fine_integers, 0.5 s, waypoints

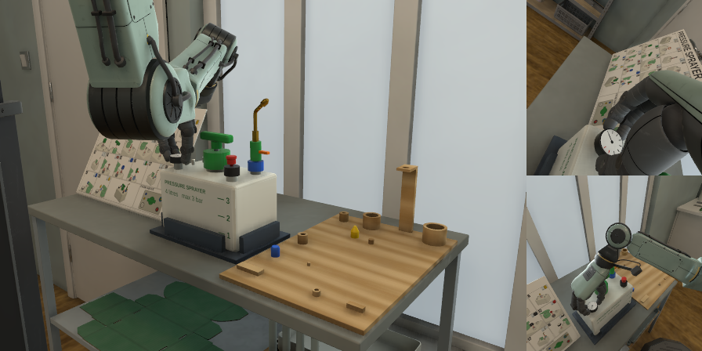R 37 522 184, 0 2 -100, -73 68 1, 31, tips 19 30 149, 31 81 150, 8 80 150, -13 51 69. Base. Camera 301 -458 385, -7 97 -24, 100 7 -1
3666,52249,18355,-12483,28772,251,3090,1942,3018,14888,3091,8081,15044,788,7955,14992,-1344,5056,6899,0,0,0

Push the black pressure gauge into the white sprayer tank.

3648,52211,18110,-12482,28769,246,3762,1938,2587,14898,3115,8482,14986,788,8368,15010,-1344,5203,6723,-1,-2,5
